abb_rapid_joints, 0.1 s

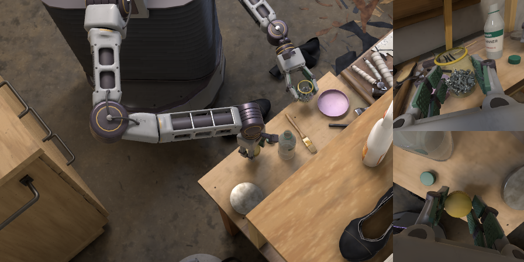R joints 3 79 -21 102 -105 74 -135, 453 -523 471, 1 1 -100, -49 -87 -1, 48. L joints 38 -8 -62 51 -66 13 -86, 618 -320 486, 42 -88 -21, -90 -43 1, 59. Torso joints 26. Camera 535 -1173 2081, -15 40 -90, 99 9 -13
T_ROB_R: MoveAbsJ [2.6,78.8,-21.5,101.7,-105.3,73.8,-134.5], vmax, fine, tool0;
T_ROB_R: g_MoveTo 48.5;
T_ROB_L: MoveAbsJ [38.5,-8.2,-62.2,50.8,-65.9,12.9,-85.9], vmax, fine, tool0;
T_ROB_L: g_MoveTo 58.7;
Set_torso [25.8];

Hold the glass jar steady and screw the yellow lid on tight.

T_ROB_R: MoveAbsJ [10.9,73.1,-23.0,102.4,-108.7,82.1,-136.3], vmax, fine, tool0;
T_ROB_R: g_MoveTo 35.9;
T_ROB_L: MoveAbsJ [38.5,-8.2,-62.2,50.9,-65.9,13.0,-85.9], vmax, fine, tool0;
T_ROB_L: g_MoveTo 47.0;
